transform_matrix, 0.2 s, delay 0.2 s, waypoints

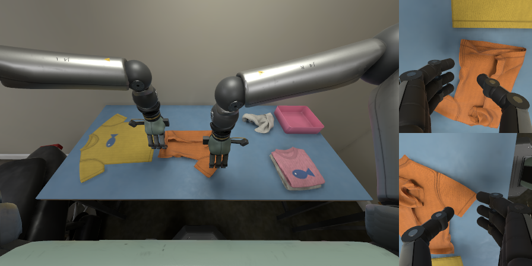R 415 -68 126, 0 0 -100, -100 1 0, 35, tips 0 -27 145, 23 25 147, 0 26 146, -23 25 146. L 501 173 128, 1 0 -100, 100 0 1, 35, tips 0 27 145, 23 -25 147, 0 -26 147, -23 -26 147. Base. Head 0 49. Camera 133 0 603, 66 0 -75, 0 -100 0
right matrix: -0.009 -1.000 0.005 0.415 -1.000 0.009 0.000 -0.068 0.000 -0.005 -1.000 0.126; gripper: 0.035; thumb: 0.000 -0.027 0.145; index: 0.023 0.025 0.147; middle: 0.000 0.026 0.146; ring: -0.023 0.025 0.146
left matrix: 0.000 1.000 0.011 0.501 1.000 0.000 0.002 0.173 0.002 0.011 -1.000 0.128; gripper: 0.035; thumb: 0.000 0.027 0.145; index: 0.023 -0.025 0.147; middle: 0.000 -0.026 0.147; ring: -0.023 -0.026 0.147
base: 0.000 0.000 0.000
head: 0.002 0.849

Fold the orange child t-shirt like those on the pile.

right matrix: -0.008 -1.000 0.005 0.406 -1.000 0.008 0.000 -0.055 -0.001 -0.005 -1.000 0.094; index: 0.023 0.026 0.146; ring: -0.023 0.026 0.146
left matrix: 0.000 1.000 0.013 0.502 1.000 0.000 0.002 0.174 0.002 0.013 -1.000 0.095; gripper: 0.034; thumb: 0.000 0.026 0.145; index: 0.023 -0.026 0.146; middle: 0.000 -0.025 0.147; ring: -0.023 -0.025 0.147
base: -0.001 0.000 0.000
head: 0.005 0.850
